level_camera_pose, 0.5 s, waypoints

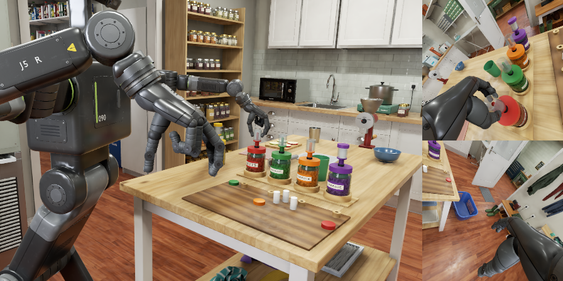R -45 164 546, 0 100 0, 100 0 0, 91, tips 15 -6 124, 24 100 125, 6 100 125, -10 41 66, -21 39 60. L 211 288 1470, 1 100 0, -100 1 6, 25, tips 16 -25 124, 25 -65 125, 7 -66 125, -10 -43 56, -22 -42 51. Base. Camera 480, 1 21 98, 100 -3 0
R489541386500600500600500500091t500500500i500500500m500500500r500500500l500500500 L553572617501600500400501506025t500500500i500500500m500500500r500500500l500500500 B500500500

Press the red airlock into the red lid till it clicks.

Rm500501500 L553575617501600500400501506010t506455478i496523491m498523489
